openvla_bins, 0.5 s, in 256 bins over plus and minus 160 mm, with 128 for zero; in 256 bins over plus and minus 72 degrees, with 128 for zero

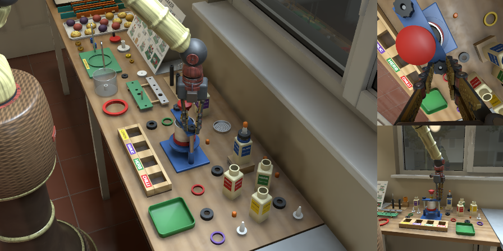R 10 -1 1511, -1 77 64, 100 4 -3, 25. Base. Camera 2001, 1 -77 -64

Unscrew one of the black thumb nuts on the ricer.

128 128 127 130 49 63 68 128 128 128
